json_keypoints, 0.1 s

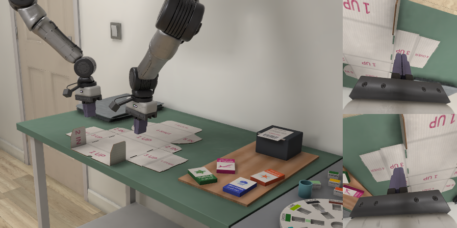R -134 -121 907, 0 9 -100, -2 100 9, 0. L -137 156 906, 0 -8 -100, -2 100 -8, 0. Base. Camera -997 -1097 1339, 69 67 -28, 70 -72 1
{"right": {"points": [-133.4, -131.1, 1026.6, -133.4, -130.6, 906.2, -133.7, -110.7, 907.9]}, "left": {"points": [-136.9, 166.0, 1025.5, -137.4, 166.2, 905.1, -137.0, 146.2, 906.7]}, "base": [0.0, 0.0, 0.000]}

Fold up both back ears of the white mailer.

{"right": {"points": [-81.9, -153.3, 1023.8, -82.2, -155.1, 903.4, -82.6, -134.7, 904.8]}, "left": {"points": [-88.3, 190.0, 1022.7, -88.8, 195.6, 902.2, -88.3, 170.6, 903.6]}, "base": [0.0, -0.2, 0.000]}
